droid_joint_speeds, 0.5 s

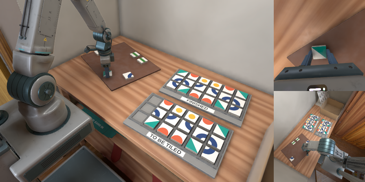R joints -16 30 -4 125 3 26 52, 454 90 847, -1 -1 -100, 68 74 -1, 47. Torso joints 507. Base. Camera -75 -561 1456, 57 47 -67, 64 -77 0

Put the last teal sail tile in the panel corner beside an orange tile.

[0.09, -0.20, -0.07, 0.02, 0.02, 0.18, 0.00, 0.66, 0.000, 0.000, 0.000, 0.000]
